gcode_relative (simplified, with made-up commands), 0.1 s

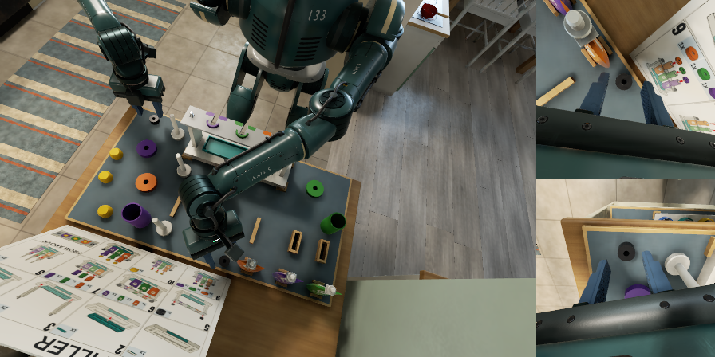R 347 -303 817, 0 0 -100, -25 97 0, 44. L 657 30 820, 32 30 -90, 67 -74 0, 44. Base. Camera 702 63 1416, -41 2 -91, -28 95 14

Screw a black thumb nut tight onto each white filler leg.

T1 G91 G1 X-1.0 Y0.0 Z-7.1
T2 G91 G1 X0.3 Y0.0 Z-7.7
